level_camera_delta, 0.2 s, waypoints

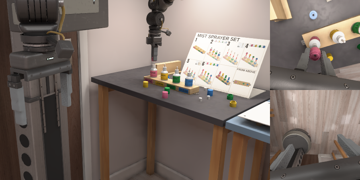R -180 217 571, 0 100 0, -52 0 -86, 110. L 109 310 1615, 0 100 0, 21 0 -98, 26. Base. Camera 447, 0 29 96, 100 -1 0

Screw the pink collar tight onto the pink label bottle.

R500500501500500500500 L500500501500500500474 B500500500
